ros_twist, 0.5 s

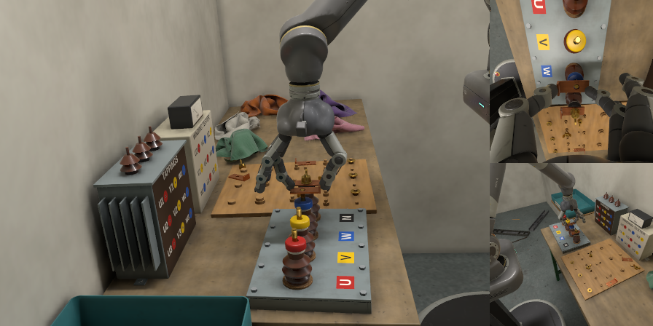R 566 289 161, 3 1 -100, 99 -13 3, 50, tips 0 -37 175, 30 94 176, 0 36 179, -30 95 176. Camera 546 1253 573, 14 -93 -35, -99 -11 -10

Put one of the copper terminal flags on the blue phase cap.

twist: {linear: {x: 0.001, y: 0.001, z: -0.037}, angular: {x: 0.00, y: -0.02, z: 0.00}}
gripper: {position: 0.035}
thumb: {thumb_x: 0.000, thumb_y: 0.000, thumb_z: 0.000}
index: {index_x: 0.000, index_y: 0.000, index_z: 0.000}
middle: {middle_x: 0.000, middle_y: 0.000, middle_z: 0.000}
ring: {ring_x: 0.000, ring_y: 0.000, ring_z: 0.000}
